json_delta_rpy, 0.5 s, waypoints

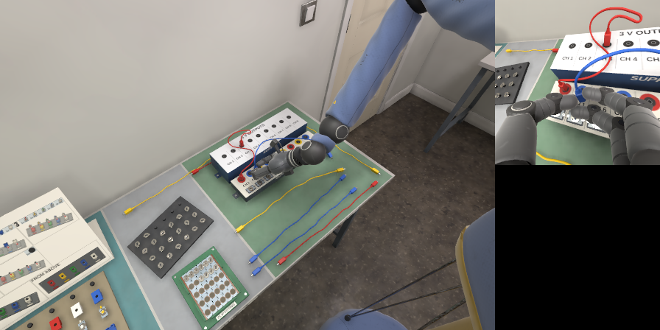R 615 -499 82, 70 -15 -69, -46 -84 -28, 0, tips 0 -11 160, 15 16 162, -15 0 156. Base. Camera 494 119 921, 15 -60 -79, -98 -20 -4

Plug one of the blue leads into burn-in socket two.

{"arm": {"position": {"x": 32.2, "y": -8.5, "z": -15.8}, "rotation": {"roll": 0.0, "pitch": 0.2, "yaw": 0.0}, "thumb": {"thumb_x": 0.0, "thumb_y": 21.8, "thumb_z": -16.8}, "index": {"index_x": 0.0, "index_y": -25.2, "index_z": -14.0}, "middle": {"middle_x": 0.0, "middle_y": -9.0, "middle_z": -6.0}}}
